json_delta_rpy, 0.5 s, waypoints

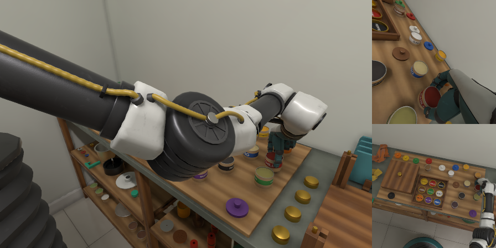R 453 -640 63, 0 1 -100, 100 0 0, 43, tips 15 16 124, 24 75 125, 6 74 125, -10 40 60, -21 40 54. Base. Camera -118 -500 456, 87 20 -45, 21 -98 -3

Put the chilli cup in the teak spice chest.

{"arm": {"position": {"x": 36.3, "y": 81.3, "z": 31.9}, "rotation": {"roll": -0.2, "pitch": -0.1, "yaw": 5.7}, "grip": 0.30, "thumb": {"thumb_x": 1.9, "thumb_y": 21.2, "thumb_z": -4.1}, "index": {"index_x": -1.2, "index_y": -11.3, "index_z": -2.0}, "middle": {"middle_x": -0.2, "middle_y": -10.2, "middle_z": -2.8}, "ring": {"ring_x": 0.1, "ring_y": 0.9, "ring_z": -3.6}, "little": {"little_x": -0.3, "little_y": 1.0, "little_z": -3.3}}, "base": {"forward": -0.1, "left": 0.0, "turn_left": 0.0}}
